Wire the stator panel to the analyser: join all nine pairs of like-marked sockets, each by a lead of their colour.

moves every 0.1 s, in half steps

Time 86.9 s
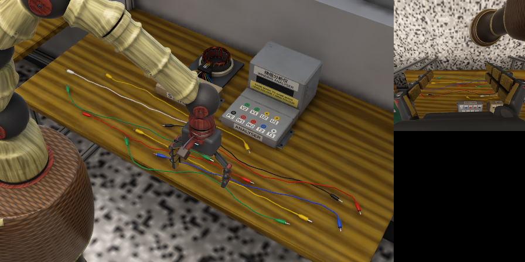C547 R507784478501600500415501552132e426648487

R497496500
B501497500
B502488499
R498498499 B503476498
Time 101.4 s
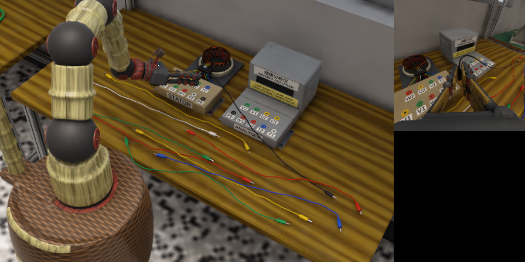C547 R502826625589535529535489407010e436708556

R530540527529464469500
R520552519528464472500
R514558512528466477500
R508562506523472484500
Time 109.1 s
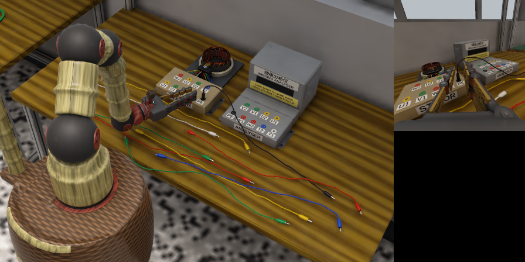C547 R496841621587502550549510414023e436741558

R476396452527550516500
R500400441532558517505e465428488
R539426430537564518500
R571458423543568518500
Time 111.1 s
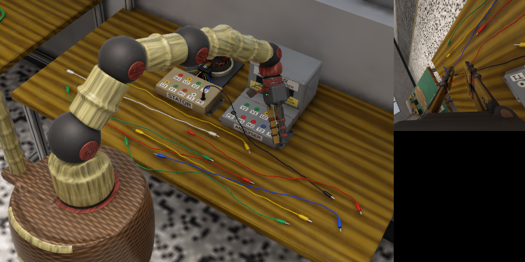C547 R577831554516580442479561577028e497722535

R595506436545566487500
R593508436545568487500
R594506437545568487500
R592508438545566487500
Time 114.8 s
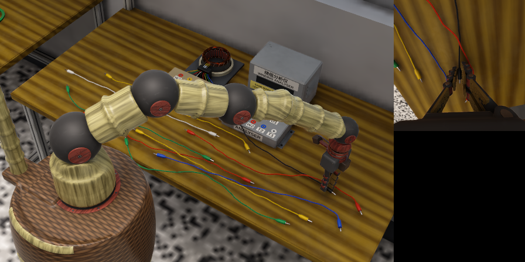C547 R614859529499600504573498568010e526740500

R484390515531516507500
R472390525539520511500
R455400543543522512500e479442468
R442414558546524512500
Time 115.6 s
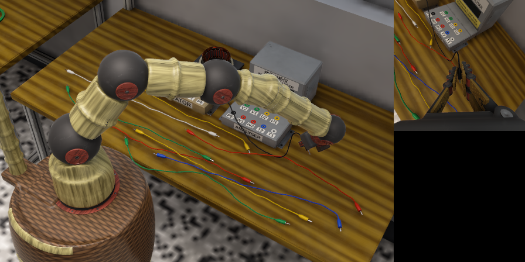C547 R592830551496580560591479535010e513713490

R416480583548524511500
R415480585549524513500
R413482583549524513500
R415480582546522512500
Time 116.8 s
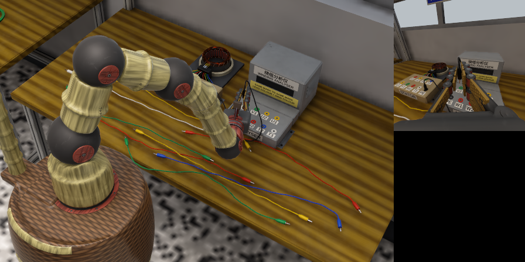C547 R544823601525506597597498475010e486725506

R449562562515508502500
R469586547e532582571
R487590528
R498582515
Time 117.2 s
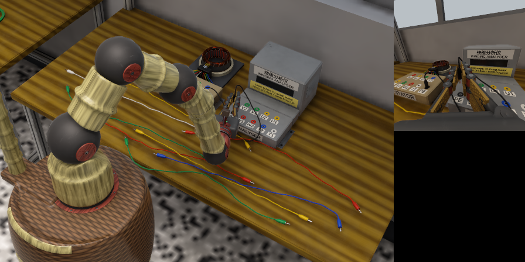C547 R539840610527502596596500473010e489740519

R501554507
R499534501
R497512500
R497504500
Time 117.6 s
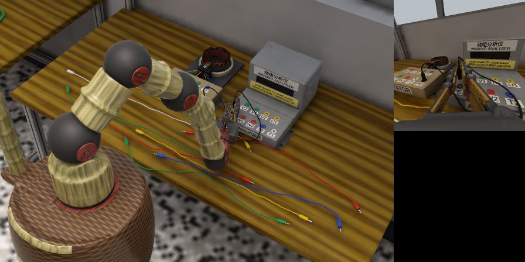C547 R539847611527502596596500473010e490748520

hold
hold
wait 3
R499496499
R500496497
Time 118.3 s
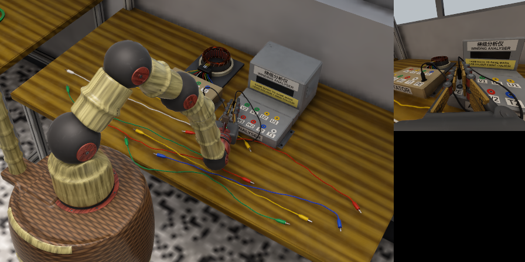C547 R539847611527502596596500473010e490749520

hold
hold
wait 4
R499500499
R497504500
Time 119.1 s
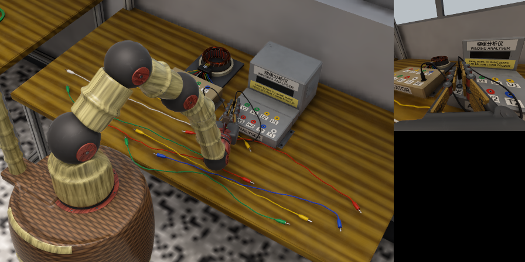C547 R539848611527502596596500473010e490749520

R496506498
R497504500
R499504499
R499506499
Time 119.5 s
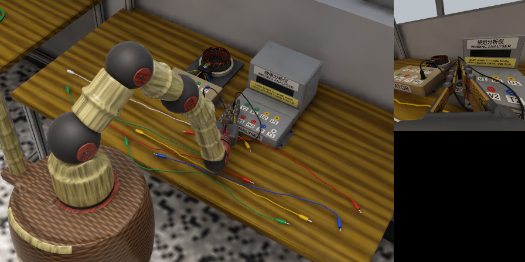C547 R539850611527502596596500473010e490750520

R497508497
R497508497
R497508497
hold
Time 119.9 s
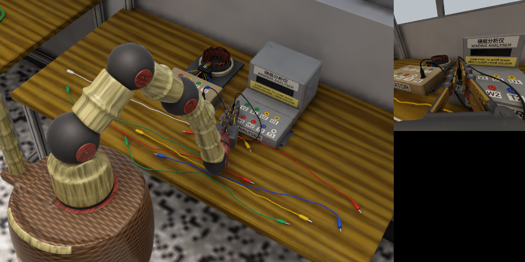C547 R539851611527501596596500473010e490753520

hold
hold
R497512497
R496524496497500500500
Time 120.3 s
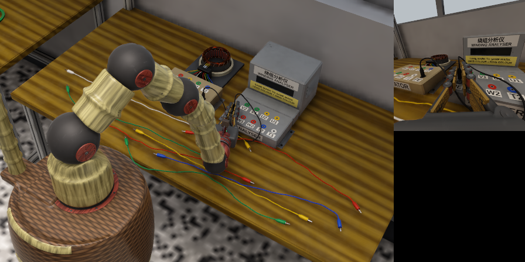C547 R539851611527501596596500473010e491753521

R495536494494500503500
R493538490491500502500
R493538490
R492534491490502504500
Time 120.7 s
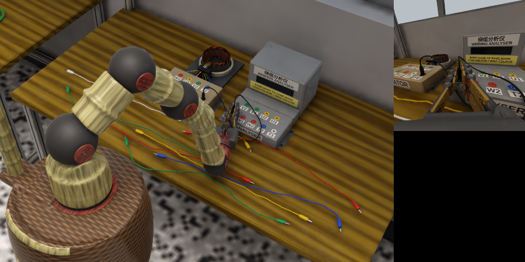C547 R539853611526500597597499474010e491757521

R495520494493502504500
R497506497494502503500
R499502499497500503500
hold
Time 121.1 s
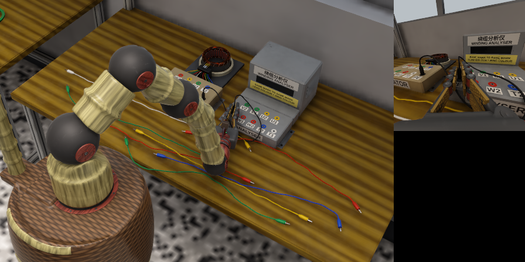C547 R539853611526501596596500474010e491756521

hold
R496512496496500501500
R493522493493500504500
R493532490490502504500
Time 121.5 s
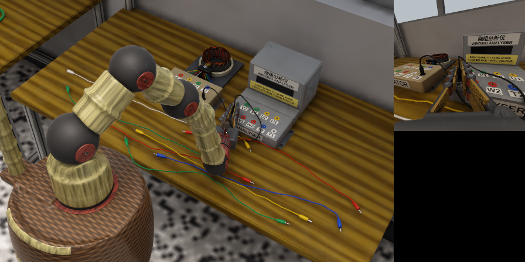C547 R539853611526501597597500474010e491756521

R492542488
R489544488488502505500
R491540490
R495518494493500504500
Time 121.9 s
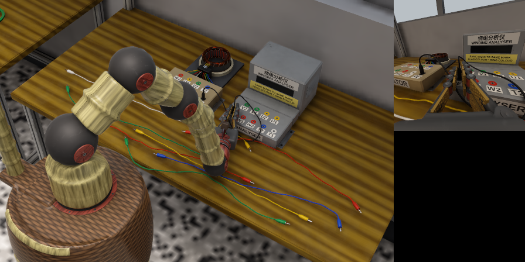C547 R539854611527501596596499473010e491757521

R497500497497500503500
R499496499
hold
hold
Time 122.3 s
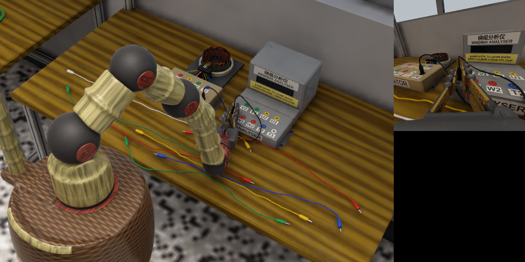C547 R539854611527501596596499473010e491755521

R499496496499500501513
hold
hold
hold
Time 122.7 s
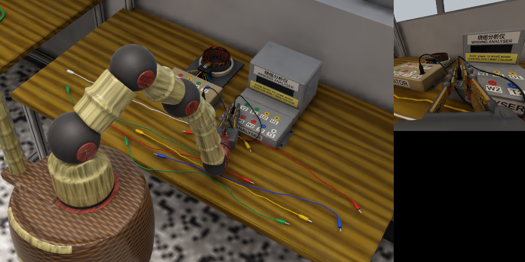C547 R539854611527502596596500473019e491755521

hold
hold
hold
hold
R493492480
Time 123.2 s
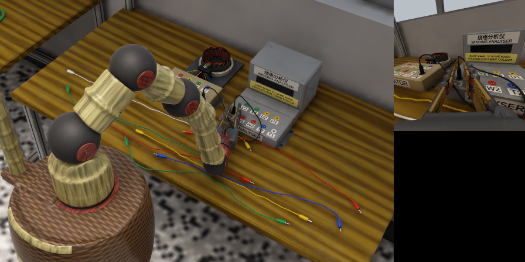C547 R539854611527502596596500473023e491755521

R486484461
R483474448494492500500
R483464448487480501500
R484454452479470500500
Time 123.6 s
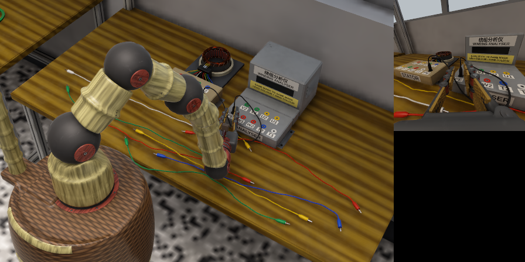C547 R536850602521506597598499479023e493746515

R485450457473462500500
R488444463466458498500
R486442464461456495505
R481442464456454493500
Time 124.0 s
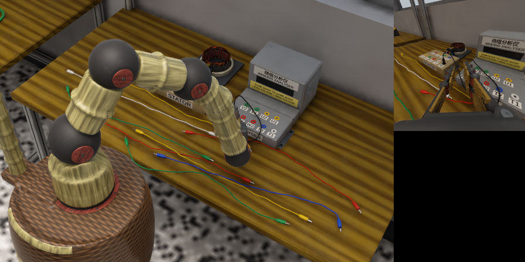C547 R533840594496528596600496506023e498725507

R475448460455456492500
R469462453454458488500
R460476450454458485500e479422500
R455496449453460483500
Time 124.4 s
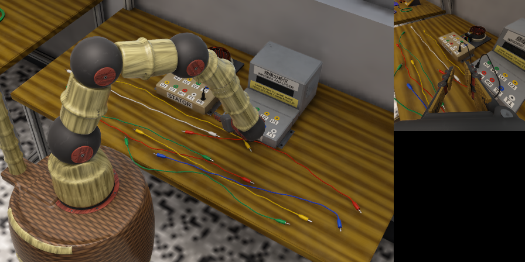C547 R526833583472561574592495538028e495705505

R452512452453462481500
R451528455455462476500
R455534459455464474500
R458542462455464471500
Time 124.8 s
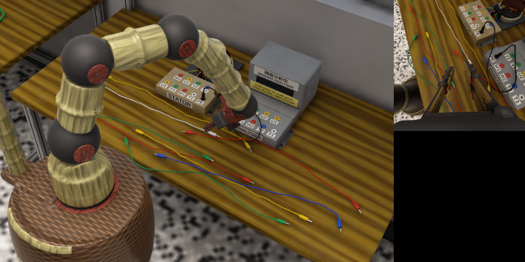C547 R517839574470584544579497561028e489695510

R462546467458464468500
R469552471461464465500
R477558478462466464500
R488560487469468466500
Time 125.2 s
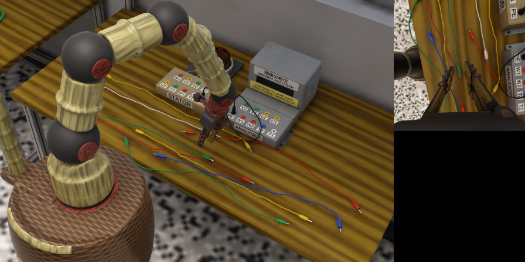C547 R511851569484598514562499578028e484692521

R496560493475470469500
R499550496482476474500
R499534499487482479500
R500514500
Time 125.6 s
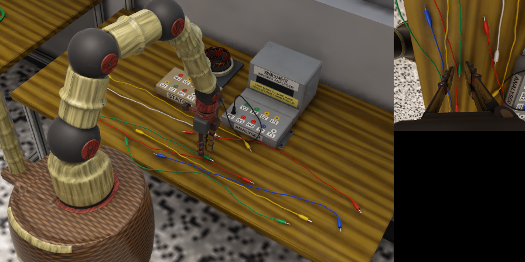C547 R511860569499600500549500587028e481697531

hold
hold
R500498497
hold
hold
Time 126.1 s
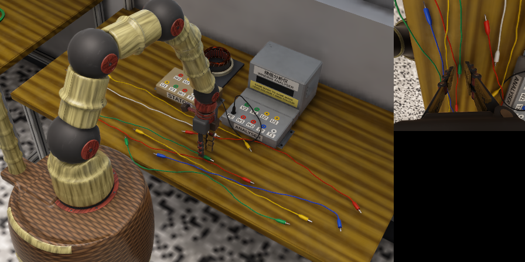C547 R511861569500600500549500587028e480698532

R500498500
R501500499
hold
hold
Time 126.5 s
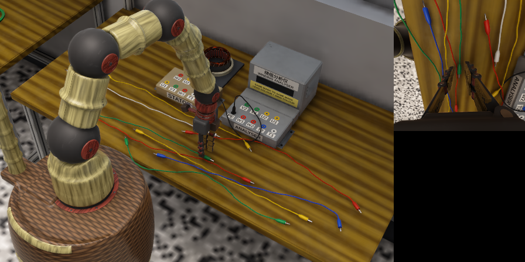C547 R511861569500600500549500587028e481698532

R499496499
hold
R490500507499504499492
R472504523499514499500
R457512536500516500500
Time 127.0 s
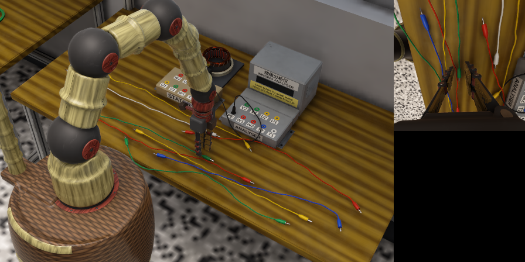C547 R508862572500600500554500584028e479699534

R450520540
R459524532
R474524518
R490516507
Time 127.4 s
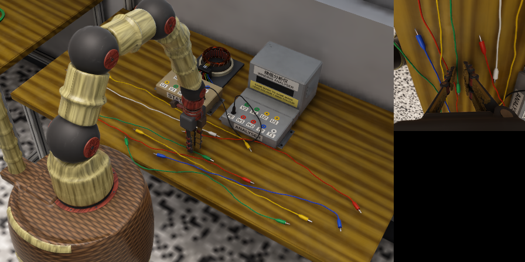C547 R501867578500600499556500583020e475703540

R497510497
R508502490
R517500480
R527500470
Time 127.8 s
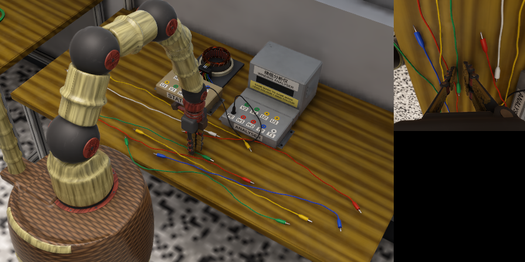C547 R502868576500600500556500583020e476704539

R536500462
R542500463
R539500468
R528500477500500500480
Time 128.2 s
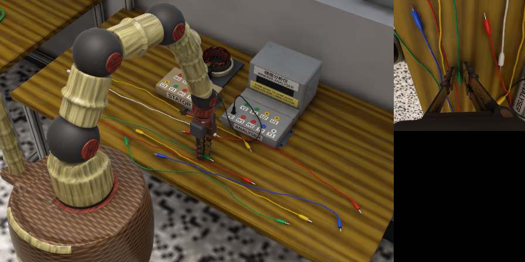C547 R509868570500600500556500583020e481704535

R513502488
hold
R499502496
hold
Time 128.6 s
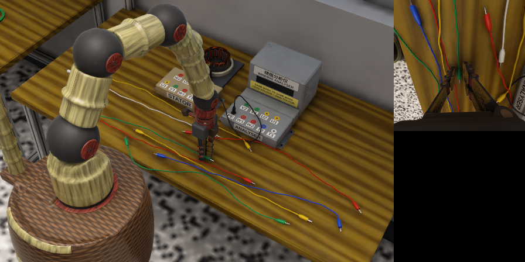C547 R511868569500600501556499583018e482704534

hold
hold
hold
hold
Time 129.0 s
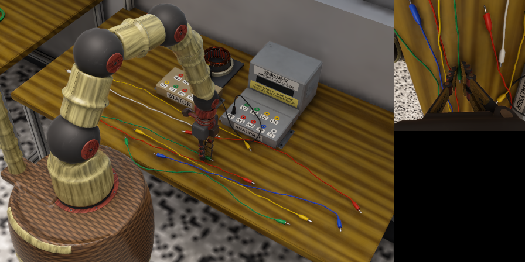C547 R511868569500600501556499583011e482704534

hold
R497482497
R497458497500502500500
R503430503508506503500
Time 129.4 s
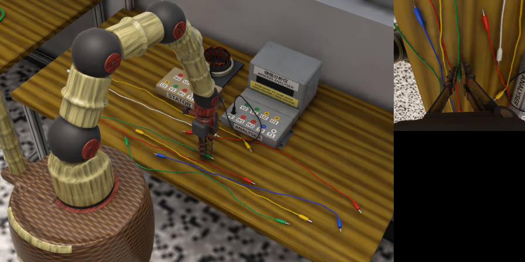C547 R511863569500600501556499583010e481701533

R501414504518512508500
R507408510529518511500
R513408518537524515500
R524414530542526516500
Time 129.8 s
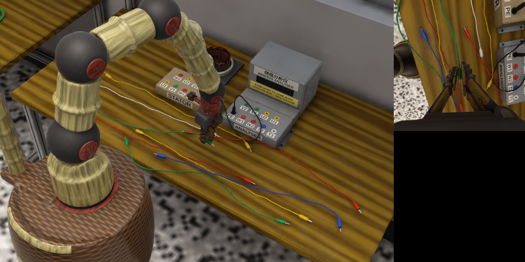C547 R513846572494597522568488573010e479689521

R532420541546528518500
R541432552546528518500
R549440561547530517500
R555452567547530517500
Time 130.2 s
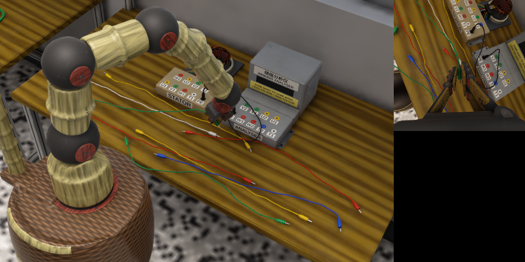C547 R520834581490587548580478555010e478689509

R556460568549530515500
R557468570549530515500
R559472571549530515500
R560476570549530515500
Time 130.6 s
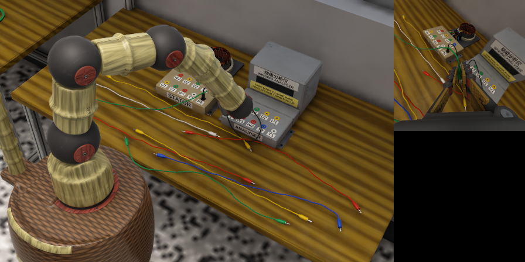C547 R533827597494563578593475527010e482700507

R560478570549530515500
R560484570546532515500
R559492568546532515500
R552512564546530515500
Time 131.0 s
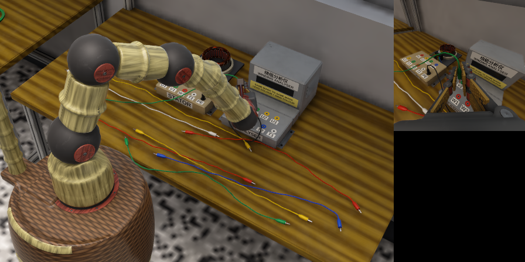C547 R545825611506535593598482500010e487716510

R544532558546530515500
R533550546542528514500
R521564532538526512500
R510570520531522510500
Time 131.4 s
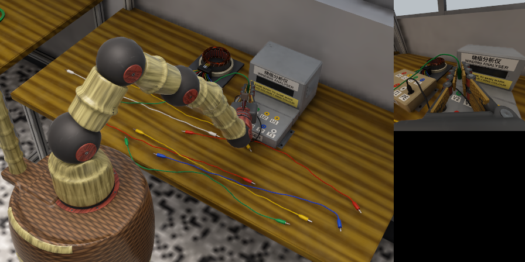C547 R552837620520510597598495480010e490740516

R504574513525518507500
R500558508517512504500
R497542505
R500518503
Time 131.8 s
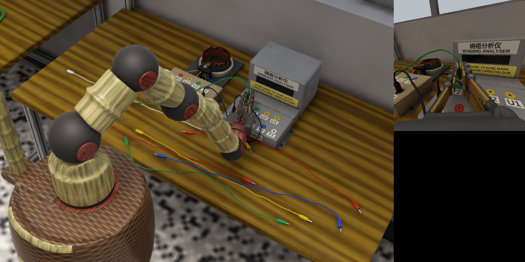C547 R553848622527501596596499473010e490758520

R497508500
hold
hold
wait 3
R497494500
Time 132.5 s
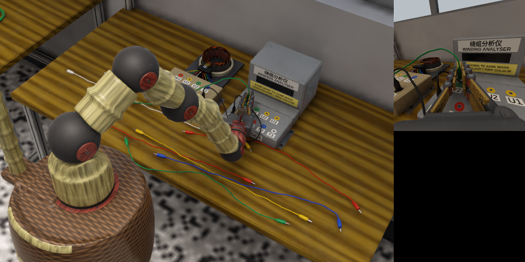C547 R553849622527502596596499473010e490759520

hold
hold
hold
R497498500
R496500498
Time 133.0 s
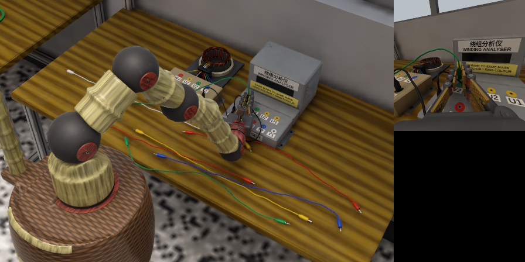C547 R552849622527502596596499473010e490759520

R496504498
R496506498
R499506499
R499506499
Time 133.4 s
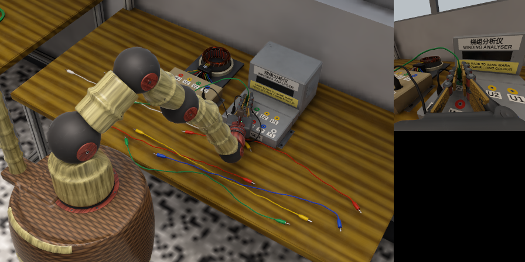C547 R552851622527502596596500473010e490760520

R499502499
hold
hold
R497510497499500501500
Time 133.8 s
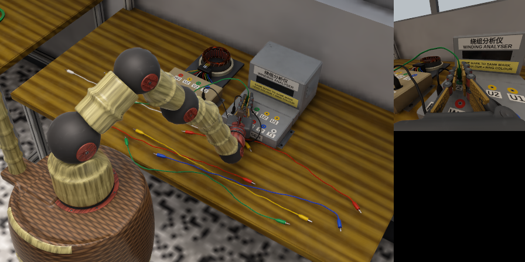C547 R552851622527501596596499473010e490761520

R497522497
R495532494496500501500
R493540493491502502500
R491544490490502504500
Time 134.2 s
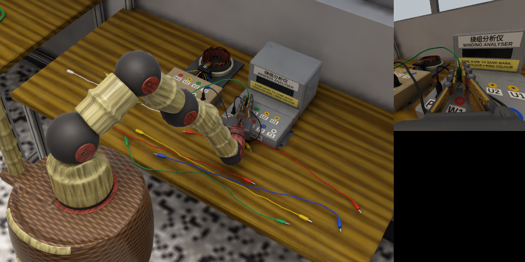C547 R552853622527501596596499473010e491764521

R489552488488500505500
R489554488
R489550488
R492528494491502505500
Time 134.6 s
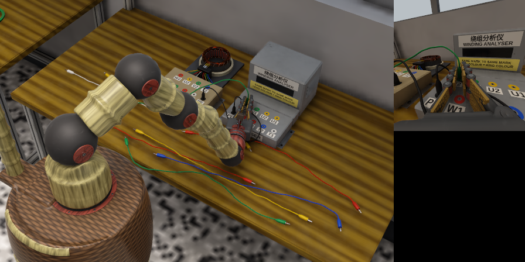C547 R552854622526500597597499474010e491766521

R496506498496502504500
R497502500
R499500499
hold
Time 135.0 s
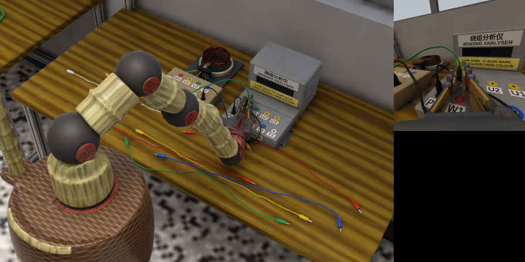C547 R552854622527501596596500473010e491764521

hold
R496510496496500501500
R495520494493500501500
R492528491491500502500
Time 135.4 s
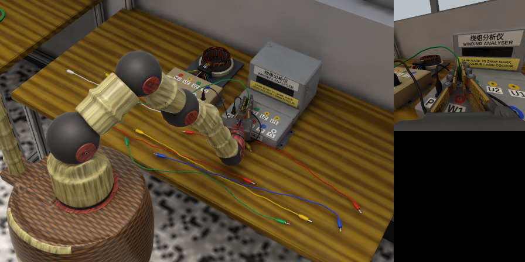C547 R552854622526501596596500474010e491764521

R491538490490500504500
R489548488488502505500
R488556487486502505500
R488558487
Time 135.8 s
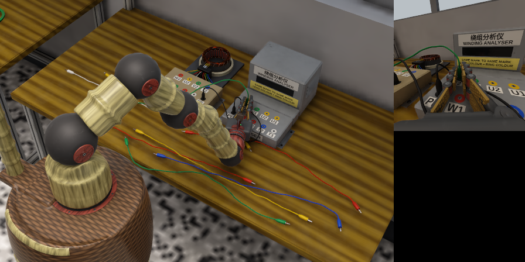C547 R552854622527501596596499473010e491766521

R488550487
R493526493491500505500
R497502497498500504500e493494495
R499496499
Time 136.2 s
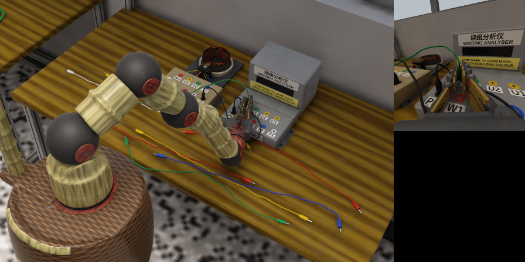C547 R552854622526501596597499474010e491765521

hold
hold
R497496497499502501513
R497494497
